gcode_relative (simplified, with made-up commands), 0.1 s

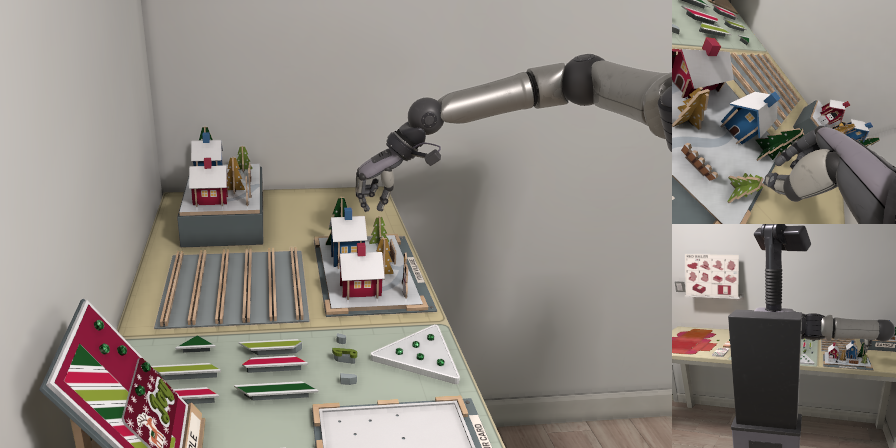R 480 -483 90, 0 0 -100, 100 -3 0, 6, tips 13 26 105, 13 52 105, 5 37 63, -8 34 56. Base. Camera 721 683 614, -13 -89 -43, -99 14 1

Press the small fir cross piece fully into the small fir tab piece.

G91 G1 X0.1 Y-0.1 Z-0.6 A0.0 B0.0 C0.0 S6.2
